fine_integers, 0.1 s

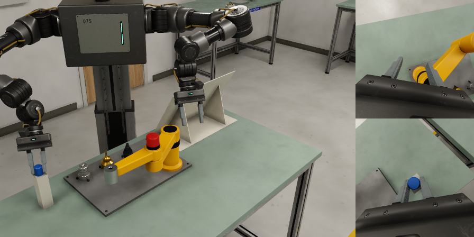R 624 -230 1039, 53 10 -84, 17 -99 -1, 27. L 492 335 1122, 46 8 -88, 17 -99 0, 61. Base. Camera 1728 135 1824, -87 10 -48, 12 99 0
62375,-22952,103884,-29534,-2537,-8614,2712,49212,33508,112169,-29973,-2582,-7487,6083,0,0,0

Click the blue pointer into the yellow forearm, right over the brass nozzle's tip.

62392,-22945,104062,-29524,-2534,-8609,1633,49223,33507,112164,-29973,-2583,-7486,6083,2,1,-1
